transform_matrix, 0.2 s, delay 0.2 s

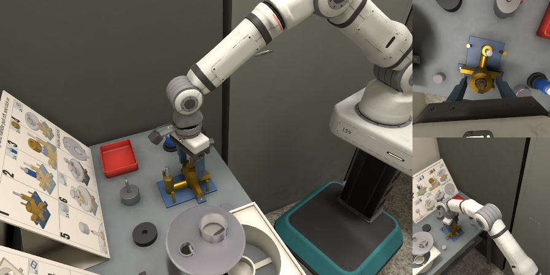R 676 -197 75, -1 -1 -100, 4 -100 0, 66. Base. Camera 975 290 633, -46 -63 -63, -80 60 -3
matrix: 0.999 0.043 -0.012 0.676 0.043 -0.999 -0.005 -0.197 -0.012 0.005 -1.000 0.075; gripper: 0.066
base: 0.000 0.000 0.000

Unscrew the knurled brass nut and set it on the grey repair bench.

matrix: 0.999 0.044 -0.011 0.676 0.044 -0.999 -0.007 -0.197 -0.011 0.007 -1.000 0.069; gripper: 0.026
